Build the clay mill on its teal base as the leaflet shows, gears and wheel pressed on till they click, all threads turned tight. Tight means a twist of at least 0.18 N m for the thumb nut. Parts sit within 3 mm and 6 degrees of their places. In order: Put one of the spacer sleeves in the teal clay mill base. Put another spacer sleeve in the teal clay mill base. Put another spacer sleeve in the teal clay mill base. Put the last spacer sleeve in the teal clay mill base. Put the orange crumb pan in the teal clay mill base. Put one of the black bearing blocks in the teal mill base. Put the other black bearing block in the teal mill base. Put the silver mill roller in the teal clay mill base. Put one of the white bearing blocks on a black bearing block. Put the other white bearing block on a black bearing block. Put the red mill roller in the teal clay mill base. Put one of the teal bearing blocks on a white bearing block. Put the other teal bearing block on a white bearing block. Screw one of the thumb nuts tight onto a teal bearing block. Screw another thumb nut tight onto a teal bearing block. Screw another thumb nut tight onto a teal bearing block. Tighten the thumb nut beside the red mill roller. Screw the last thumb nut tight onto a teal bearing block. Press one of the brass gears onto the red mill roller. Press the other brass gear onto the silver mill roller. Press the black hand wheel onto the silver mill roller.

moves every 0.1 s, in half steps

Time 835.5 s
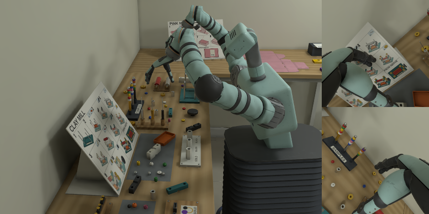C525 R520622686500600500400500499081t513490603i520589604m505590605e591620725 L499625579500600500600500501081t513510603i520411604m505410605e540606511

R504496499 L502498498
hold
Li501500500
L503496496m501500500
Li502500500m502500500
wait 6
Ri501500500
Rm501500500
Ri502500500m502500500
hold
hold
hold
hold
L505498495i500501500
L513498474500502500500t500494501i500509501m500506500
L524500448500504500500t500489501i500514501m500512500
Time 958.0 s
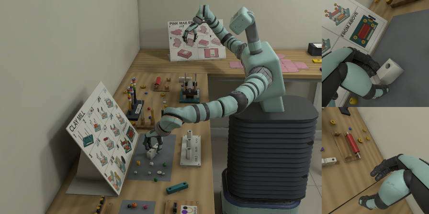C525 R545639789500600500406500467042t513512605i520566605m505567605e611647824 L491689550499600500587500450022t513480605i520445605m505446606e576645567

Lm500506500
Li500506500m500506500
Lt501489498i499505498m500504498
Lt502478493i498509496m500508495
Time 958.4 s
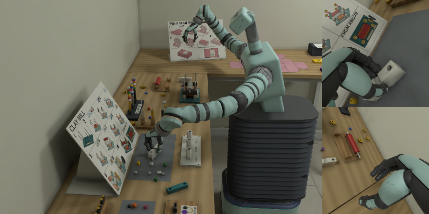C525 R545639789500600500406500467042t513512605i520566605m505567605e611647824 L491689550499600500587500450014t513478604i520451605m505451605e576645567

Lt503469488i497513494m499512493
Lt503472488m499513493
Lt503473489i498514494
hold
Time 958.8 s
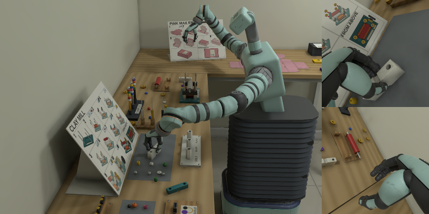C525 R545639789500600500406500467042t513512605i520566605m505567605e611647824 L491689550499600500587500450012t513475604i520451605m504451605e576645567

hold
hold
L504482503
L507470507
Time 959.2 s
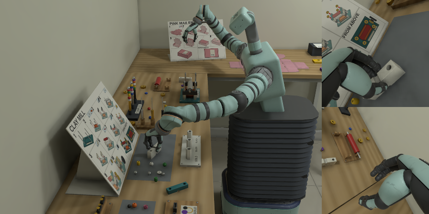C525 R545639789500600500406500467042t513512605i520566605m505567605e611647824 L491688551499600500587500450012t513476604i521451605m505451605e576645567

L520468534
R504498501 L536470566
L549474585500502500500
L552476593500504500500
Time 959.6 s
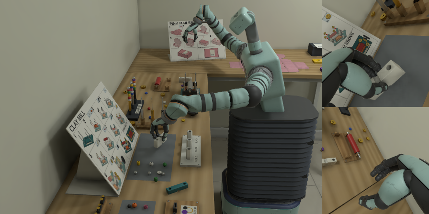C525 R546639789500600500406500467042t513512605i520566605m505567605e611647824 L499682565499600499586500449012t513476604i521451605m505451605e588636563

L549476597502512500500
L545476596502522498500
L545478596502528498500
L543478594502530498500
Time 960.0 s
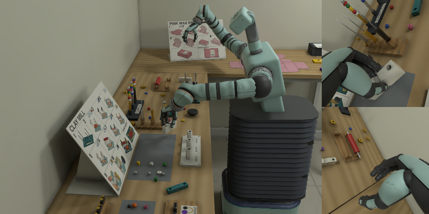C525 R545639789500600500406500467042t513512605i520566605m505567605e611647824 L509678586500600499577500436012t513476604i521451605m505451605e597627562

L543474596502530500500
L541474597502530500500
L541476597502528498500
L539476597500528498500
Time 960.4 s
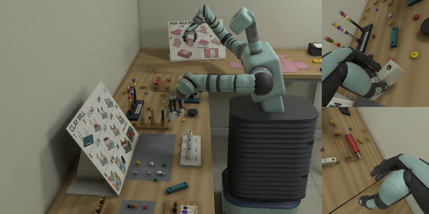C525 R545639789500600500406500467042t513512605i520566605m505567605e611647824 L517673607500600499562500421012t513476604i521451605m505451605e599624563

L537474596500530500500
L535474598502530500500
L535476598502530500500
L535476598502530500500
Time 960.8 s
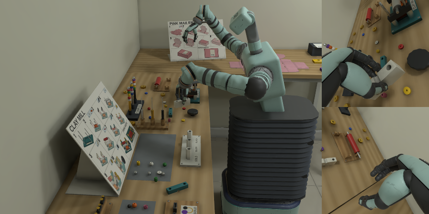C525 R545639789500600500406500467042t513512605i520566605m505567605e611647824 L524669628499600499543500410012t513476604i521451605m505451605e593629563

L530474599502528500500e432536518
L528476599500528498500
L528476599500528500500
L528476599502528500500
